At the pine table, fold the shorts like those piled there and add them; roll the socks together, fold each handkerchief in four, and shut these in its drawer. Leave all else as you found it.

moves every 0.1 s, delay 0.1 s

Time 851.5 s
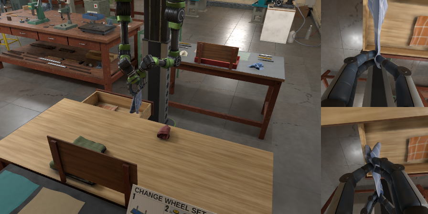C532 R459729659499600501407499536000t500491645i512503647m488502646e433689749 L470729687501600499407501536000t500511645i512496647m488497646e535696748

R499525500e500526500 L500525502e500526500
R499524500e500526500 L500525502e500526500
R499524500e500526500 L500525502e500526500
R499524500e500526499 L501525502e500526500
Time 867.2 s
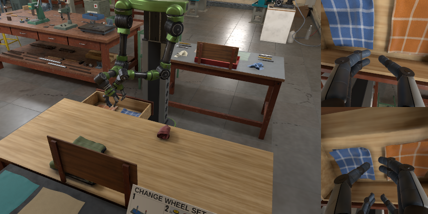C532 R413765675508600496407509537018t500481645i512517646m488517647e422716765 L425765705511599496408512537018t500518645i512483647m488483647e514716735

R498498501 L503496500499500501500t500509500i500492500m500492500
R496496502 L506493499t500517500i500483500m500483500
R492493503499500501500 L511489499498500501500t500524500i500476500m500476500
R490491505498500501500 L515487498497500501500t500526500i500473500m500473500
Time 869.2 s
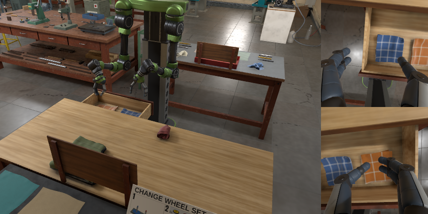C532 R384746690488594467407501537018t500481645i512517646m488517647e426718779 L469733670494596472407505536109t500564646i512438647m488438647e532718743

R484490512493500505500 L538487463495500503500
R487491510494501504500 L538488462494500503500
R491493509496501503500 L538491462494500502500
R493495506497500502500 L539493462495500502500
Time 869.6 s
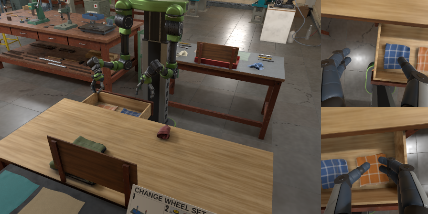C532 R379743693484590461407500538018t500481645i512517646m488517647e428718782 L481728656490593466407504536109t500564646i512438647m488438647e530718739

R496497504 L538495461496500502500
L537496459496500502500
L535497458497500501500
L533498456497500501500
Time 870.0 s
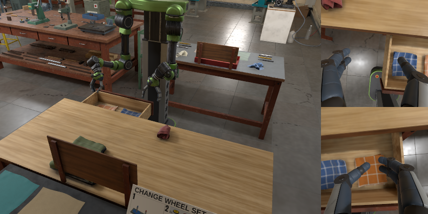C532 R378742694483590459407499537018t500481645i512517646m488517647e428718783 L494727642488592462407502536109t500564646i512438647m488438647e530717731

L529498454
L527498453498500501500
L524498451498500500500
L522498451497500501500
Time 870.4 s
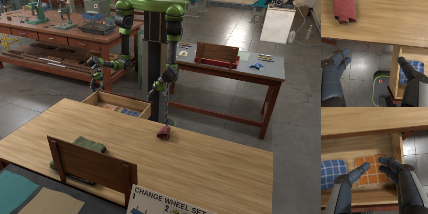C532 R378742694483590459407499537018t500481645i512517646m488517647e428718783 L503727625487591460407502536109t500564646i512438647m488438647e531715718

L520498450
L519498450497500501500
L517498450
L515498451498499501500
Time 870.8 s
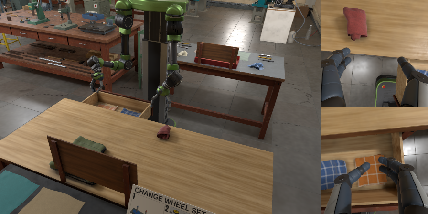C532 R378742694483590459407499537018t500481645i512517646m488517647e428718783 L510727607485590458407502536109t500564646i512438647m488438647e533709704

L513498454498499501500
L512498458
L510498463498500500500
L508498468498500500500
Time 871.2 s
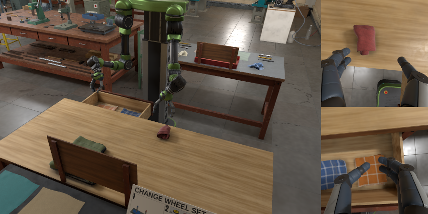C532 R378742694483590459407499537018t500481645i512517646m488517647e428718783 L514726591485589457407501536109t500564646i512438647m488438647e535702691

L507499473
L506499478
L504499483499500501500
L503498487
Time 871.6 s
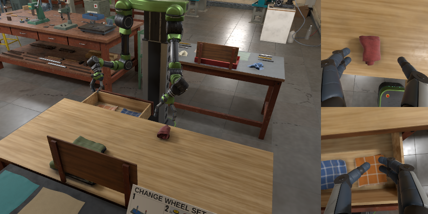C532 R378742694483590459407499537018t500481645i512517646m488517647e428718783 L516726582484588456407501536109t500564646i512438647m488438647e536697685

L502499493
L501498497499500500500
hold
hold
hold
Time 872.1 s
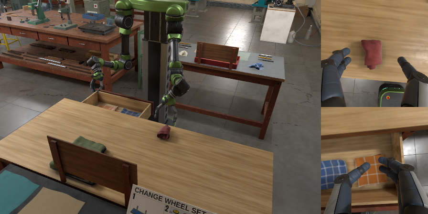C532 R378742694483590459407499537018t500481645i512517646m488517647e428718783 L516726580484588455407501536109t500564646i512438647m488438647e536696683

hold
hold
R499500501
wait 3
L500503501t500497500i500504500m500504500
L500507501501499499500t500490500i500505500m500505500
L499514500i500505500m500505500
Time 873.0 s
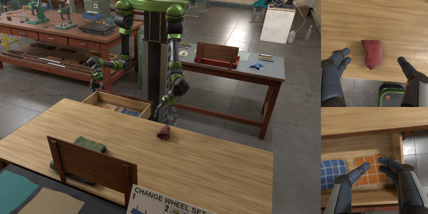C532 R378742694483590459407499537018t500481645i512517646m488517647e428718783 L516727580484588455407501536106t500562646i512439647m488439647e536696683

L499518499502498499500t500496500i500505500m500505500
L499522499502498500500t500498500i500505500m500505500
L499524500502497500500t500494501i500505501m500505501
L499525500502497499500t500499500i500503500m500502500
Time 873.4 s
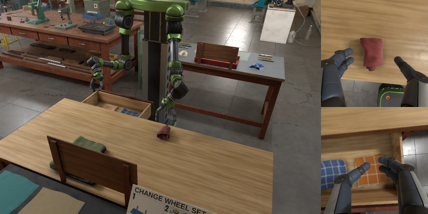C532 R378742694483590459407499537018t500481645i512517646m488517647e428718783 L516734579485589457406501534093t500555646i512445647m488445646e536696683

L499525500t500494500i500506500m500506500
L500525500501498499500t500502499i500500499m500500499
L500525500i500499500m500499500
L500524500
